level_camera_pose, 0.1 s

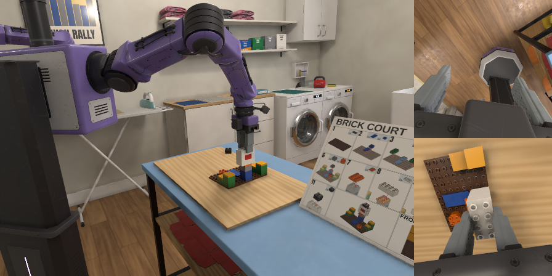R 122 302 920, 0 100 0, 55 0 -83, 31. L -668 57 1324, 0 100 0, 97 0 -24, 94. Camera 444, -2 27 96, 100 6 0
R530575480500600500555500417031 L333514581500600500597500476094

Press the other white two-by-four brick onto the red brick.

R530575480500600500555500417042
